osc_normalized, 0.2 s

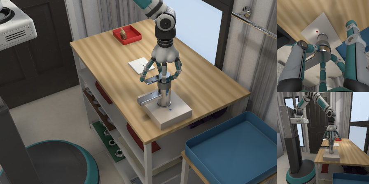R 522 -433 195, 0 -1 -100, -17 -99 1, 42, tips 0 -28 144, 94 -31 143, 17 23 145, -18 24 145, -89 -29 145. Base. Camera -137 -1143 937, 45 61 -65, 78 -62 -4

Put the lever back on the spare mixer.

[-0.001, 0.004, -0.030, 0.000, 0.000, 0.000, 0.65, 0.000, 0.000, 0.000, 0.000, 0.000, 0.000, 0.000, 0.000, 0.000, 0.000, 0.000, 0.000, 0.000, 0.000, 0.000, 0.000, 0.000, 0.000]
